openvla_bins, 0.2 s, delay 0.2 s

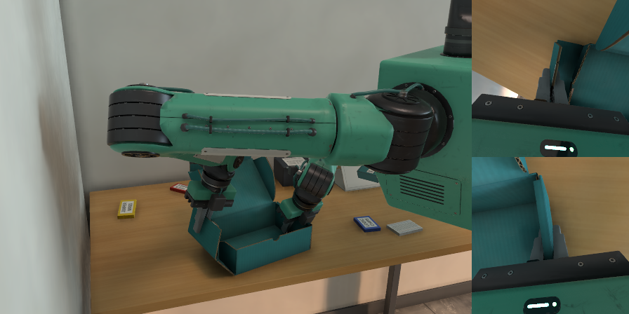R 146 197 1285, -25 67 70, 85 -19 49, 9. L -88 172 1132, -30 87 38, 83 4 56, 3. Base. Camera 649, 0 -94 -34

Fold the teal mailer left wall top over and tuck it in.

128 128 127 128 128 128 0 127 129 126 140 134 110 172 128 128 128
